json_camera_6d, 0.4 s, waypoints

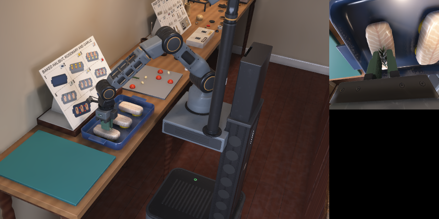R -258 72 1732, -6 82 57, 41 -50 76, 15. Base. Camera 1993, 6 -82 -56
{"arm": {"position": [-0.258, 0.072, 1.732], "rotation": [-0.909, -0.280, 0.307, 0.412, -0.498, 0.763], "gripper": 0.015}, "base": [0.000, 0.000, 0.000]}

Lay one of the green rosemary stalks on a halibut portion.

{"arm": {"position": [-0.259, 0.079, 1.737], "rotation": [-0.908, -0.281, 0.310, 0.414, -0.496, 0.763], "gripper": 0.026}, "base": [0.000, 0.000, 0.000]}
